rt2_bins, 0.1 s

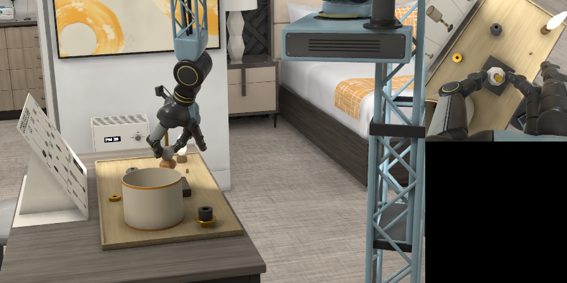R 512 176 141, 41 -26 -87, -50 -86 2, 35, tips 0 -29 176, 30 99 175, 0 28 178, -30 106 172. Camera -218 1822 683, 33 -90 -28, -94 -33 -3

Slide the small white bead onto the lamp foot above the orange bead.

0 128 128 128 128 128 128 197 128 126 128 128 128 128 128 130 128 128 128 128
